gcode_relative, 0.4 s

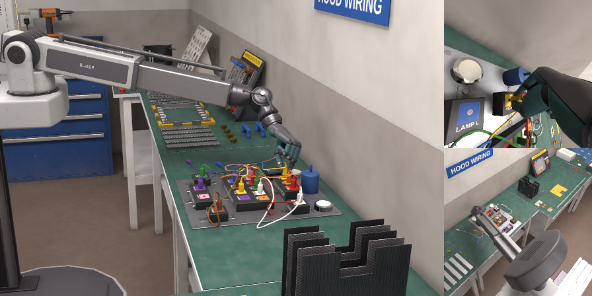R 815 -290 65, -22 -34 -91, 80 -60 2, 0, tips 13 39 122, 17 61 122, 7 33 70, -8 29 64, -17 30 57. Base. Camera 382 -1828 678, 14 93 -33, 99 -15 0

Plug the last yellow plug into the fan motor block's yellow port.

G91 G1 X-0.9 Y-2.3 Z1.1 A11.9 B-8.4 C-0.9 S0.0
M100 (thumb) 1.7 0.8 -0.4
M100 (index) 0.0 0.4 1.1
